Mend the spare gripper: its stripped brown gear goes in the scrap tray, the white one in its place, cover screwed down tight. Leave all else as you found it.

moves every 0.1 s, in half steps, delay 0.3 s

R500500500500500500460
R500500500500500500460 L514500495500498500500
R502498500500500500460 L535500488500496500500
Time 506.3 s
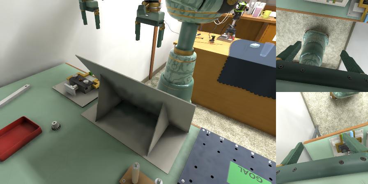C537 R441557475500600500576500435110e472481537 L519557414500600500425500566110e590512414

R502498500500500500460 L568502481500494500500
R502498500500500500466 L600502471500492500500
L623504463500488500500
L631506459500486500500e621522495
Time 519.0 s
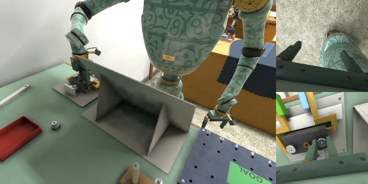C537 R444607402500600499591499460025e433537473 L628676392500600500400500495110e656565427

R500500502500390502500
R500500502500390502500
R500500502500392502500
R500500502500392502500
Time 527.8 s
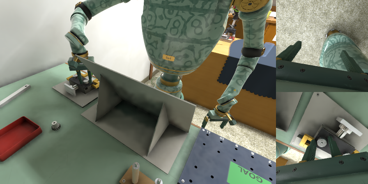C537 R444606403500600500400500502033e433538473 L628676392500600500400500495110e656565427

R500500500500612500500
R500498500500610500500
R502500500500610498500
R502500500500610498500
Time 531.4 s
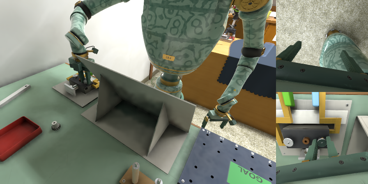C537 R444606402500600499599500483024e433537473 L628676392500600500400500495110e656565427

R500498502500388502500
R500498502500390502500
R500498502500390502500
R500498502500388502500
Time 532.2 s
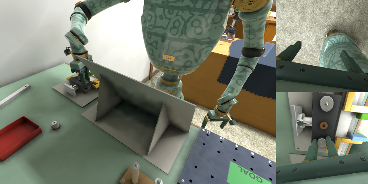C537 R444606403500600500507500600024e433537472 L628676392500600500400500495110e656565427

R500498502500388502500
R500498502500388502500
R500498502500390502500
R500498500500390502500e504506500
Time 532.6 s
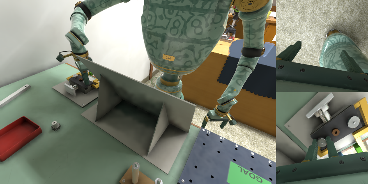C537 R444606403500600500431500572024e433537473 L628676392500600500400500495110e656565427

R500498500502388502500
R500498500500396502500
R500498502500436502500
R500498502500478500500
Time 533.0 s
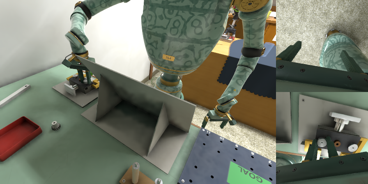C537 R444606403500600499400500508024e433538473 L628676392500600500400500495110e656565427

hold
hold
R500498500500546500510
R500498500500592500509
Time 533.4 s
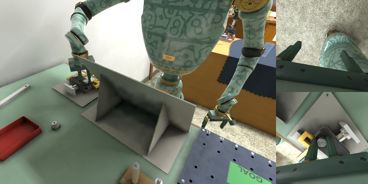C537 R444606403500600500409500459024e433538473 L628676392500600500400500495110e656565427

R500498500500610500500
R500500500500612500500
R500500500500610500500
R500500502500610500500
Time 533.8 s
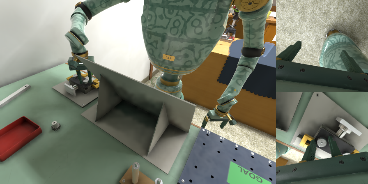C537 R444606403500600500400500492033e433538473 L628676392500600500400500495110e656565427

R502500502500612498500
R502500500500612498500
R500500500500610500500
R500500500500610500500
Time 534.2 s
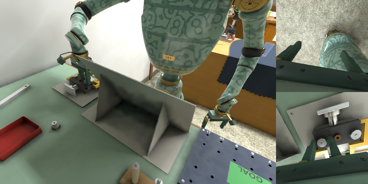C537 R444606403500600500434500575033e433537473 L628676392500600500400500495110e656565427

R500498500500610500500
R500498500500612500500
R500500500500612500500
R500500500500610500500
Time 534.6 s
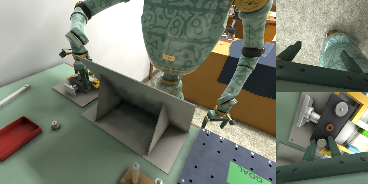C537 R444606403500600500501500600033e433537473 L628676392500600500400500495110e656565427

R500500500500610498500
R502500500498610498500
R500500500500610500500e502506502
R500498500500610500500
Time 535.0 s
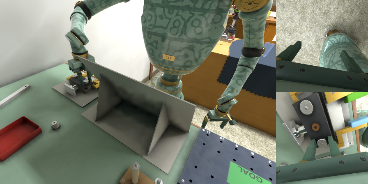C537 R444606403500600500581500558033e433537472 L628676392500600500400500495110e656565427

R502500500500612500500
R500500500500612500500
R500500500500610498500
R500498500498610498500
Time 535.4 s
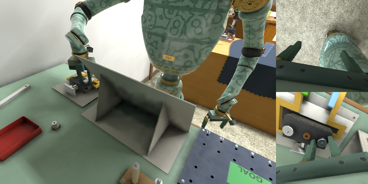C537 R444606403500600500598500479033e433537473 L628676392500600500400500495110e656565427

R500498502498610500500
R500500502500612500500
R500500500500612498500
R500500498500602498500
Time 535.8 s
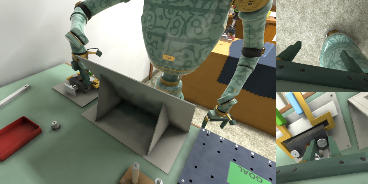C537 R444606403500600500559500419033e433537473 L628676392500600500400500495110e656565427

R500500500500564500500
hold
hold
R500498500500500500500
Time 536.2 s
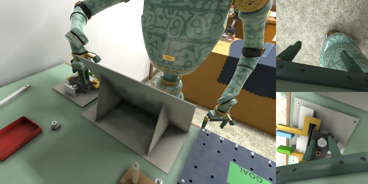C537 R444606403500600500482500402033e433537472 L628676392500600500400500495110e656565427

hold
hold
R502500500500454500467
R502500500500408500500
R502500500500390500500
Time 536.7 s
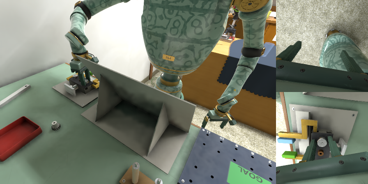C537 R444606403500600500472500404033e433537472 L628676392500600500400500495110e656565427

R502500502500388500500
R502500502500388502500
R502500502500388502500
R502500502500390500500
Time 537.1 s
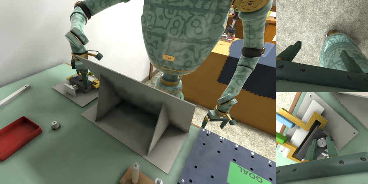C537 R444606403500600500535500406024e433537472 L628676392500600500400500495110e656565427

R500500502502390500500
R500500502502388502500
R500500502500388502500e504506502
R500500502500390502500
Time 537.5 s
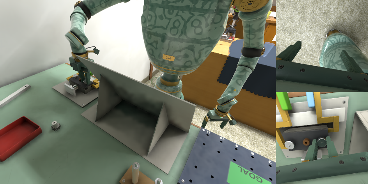C537 R444606402500600499593500463024e433537473 L628676392500600500400500495110e656565427

R500500502500390502500
R500500502500390502500
R500498502500390502500
R500498502500388504500
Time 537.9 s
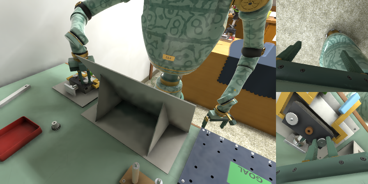C537 R444606402501600499590500544024e433537473 L628676392500600500400500495110e656565427

R498498502500388504500
R498498502500390502500
R498498502500390502500
R498498502500390502500
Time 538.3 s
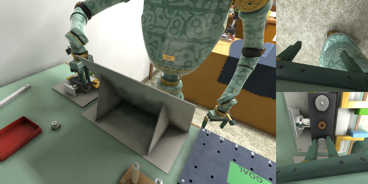C537 R444606403500600500517500599024e433537472 L628676392500600500400500495110e656565427

R498498502500388502500
R498498500500388502500
R500498500500390502500
R500498500500390502500
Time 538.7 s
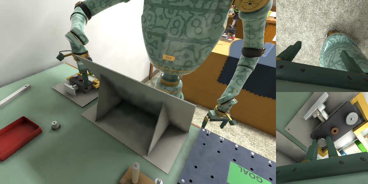C537 R444606403500600500447500585024e433537472 L628676392500600500400500495110e656565427

R500498500500390500500
R500498500500388500500
R500498500500396502500e504508504
R500498500500436500500
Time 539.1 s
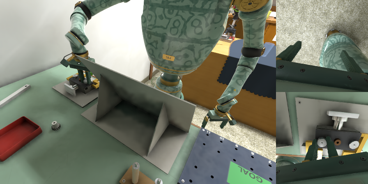C537 R444606403500600500402500518024e433537472 L628676392500600500400500495110e656565427

R500498500500478500500
hold
hold
hold
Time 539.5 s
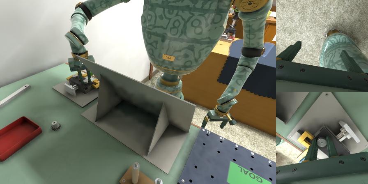C537 R444606403500600500408500460024e433538473 L628676392500600500400500495110e656565427

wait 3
R500496500498546500510
R500496500498592500509
R500496500500610500500
R502500500500610500500
R500500500500610500500
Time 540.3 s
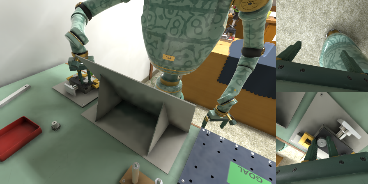C537 R444606403500600499402500482034e433538473 L628676392500600500400500495110e656565427

R500500502500610498500
R500500502500610498500
R500500500500612500500
R500500500500612500500
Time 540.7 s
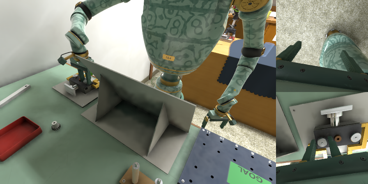C537 R444605403500600499420500560033e433538473 L628676392500600500400500495110e656565427

R502500500500610498500
R500500500500610498500
R500498500500610500500
R500498500500610500500
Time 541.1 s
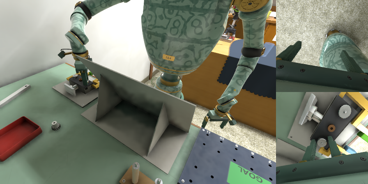C537 R444606403500600499491501600033e433537473 L628676392500600500400500495110e656565427

R500500500500612500500
R500500500500612498500
R502500500500610498500
R500498500500610500500
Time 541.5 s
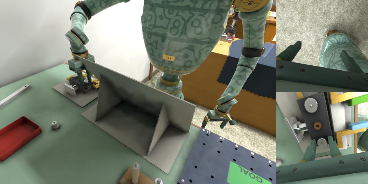C537 R444606403499600499568501574033e433537473 L628676392500600500400500495110e656565427

R500498500500610500500
R500500500500610498500
R500500500500612498500
R502500500500612500500
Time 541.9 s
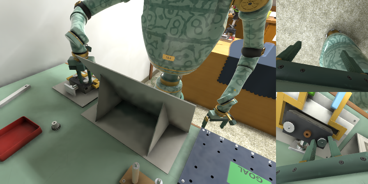C537 R444605403499600500600501500033e433537472 L628676392500600500400500495110e656565427

R502498500498610500500
R500498500498610500500
R500500502500610498500
R500500500500610498500
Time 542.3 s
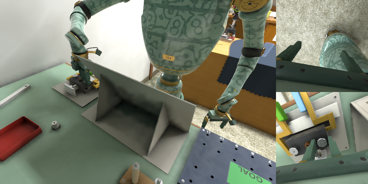C537 R444606403500600500567500425033e433537472 L628676392500600500400500495110e656565427

R500500500500604500500e502506502
R500500500500566500500
hold
R500498500
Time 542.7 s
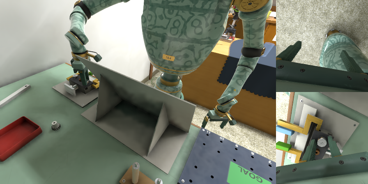C537 R444606403500600500481500402033e433537472 L628676392500600500400500495110e656565427

hold
R500498500500492500467
R500500500500454500500
R500500500500412500500
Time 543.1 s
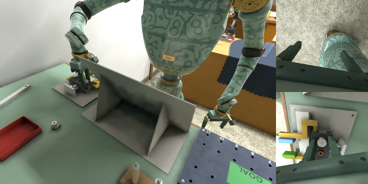C537 R444606403500600500472500404033e433537472 L628676392500600500400500495110e656565427

R500500500500392502500
R500500500500390502500
R500500500500390500500
R500500500500388500500
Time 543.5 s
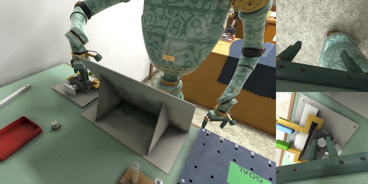C537 R444606403500600500526500403024e433537473 L628676392500600500400500495110e656565427

R500500500500388502500
R500500500500390502500
R500500500500390502500
R500500500500388502500
